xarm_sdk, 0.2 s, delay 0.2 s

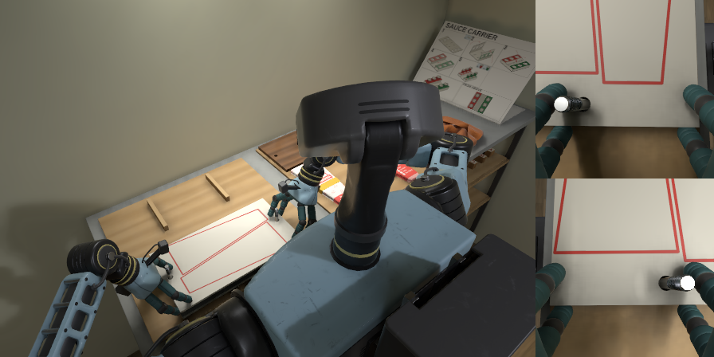R 378 -135 850, 0 49 -87, 100 -1 -1, 90, tips 19 -53 131, 19 53 131, -19 53 131, -19 -53 131. L 382 201 850, 0 -49 -87, -100 1 0, 89, tips 19 53 131, 19 -52 131, -19 -53 131, -19 53 131. Base. Camera -144 270 1562, 64 -42 -64, -58 -81 -4
right.set_servo_cartesian([377.8, -134.6, 849.6, -179.7, -29.5, 89.1])
right.set_gripper_position(687)
right.move_thumb(18.6, -53.5, 131.3)
right.move_index(18.6, 53.1, 130.8)
right.move_middle(-18.6, 53.3, 131.0)
right.move_ring(-18.6, -52.9, 130.9)
left.set_servo_cartesian([382.0, 200.9, 849.8, -179.8, -29.4, -90.7])
left.set_gripper_position(676)
left.move_thumb(18.6, 52.6, 131.2)
left.move_index(18.6, -52.4, 131.4)
left.move_middle(-18.6, -52.8, 131.1)
left.move_ring(-18.6, 53.5, 130.8)
base.move(0.0, 0.0, 0.0)

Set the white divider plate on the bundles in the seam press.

right.set_servo_cartesian([377.4, -143.1, 852.6, -179.6, -30.0, 89.0])
right.set_gripper_position(793)
right.move_thumb(18.6, -60.5, 131.3)
right.move_index(18.6, 60.1, 130.8)
right.move_middle(-18.6, 61.0, 132.2)
right.move_ring(-18.6, -62.6, 131.0)
left.set_servo_cartesian([381.5, 209.4, 852.6, -179.8, -29.9, -90.8])
left.set_gripper_position(680)
left.move_thumb(18.6, 52.8, 131.1)
left.move_index(18.6, -53.2, 131.4)
left.move_middle(-18.6, -53.3, 131.2)
left.move_ring(-18.6, 55.4, 130.5)
base.move(-0.2, -0.2, 0.0)
